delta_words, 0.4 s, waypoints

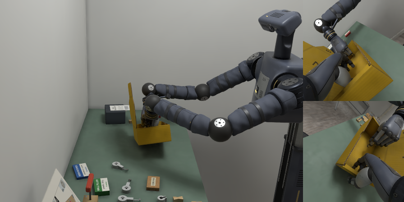R 29 788 1652, -3 100 -1, 9 0 -100, 15, tips 15 26 124, 15 68 126, 6 43 71, -10 42 64, -22 40 58. L 35 728 1504, -5 100 0, 0 0 -100, 22, tips 13 -21 125, 15 -73 125, 7 -44 74, -10 -40 66, -22 -39 59. Base. Camera 1678, 1 35 94, 100 -4 0

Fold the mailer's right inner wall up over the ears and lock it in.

R right 10 up 50 away 10 tipnear 1 cw 1 open 1t500500500i500500500m500500503r500498506l501500502 L right 20 up 50 near 30 tipaway 2 ccw 13 open 3t502503500i500500500m500500500r500499499l500500500 B500500500
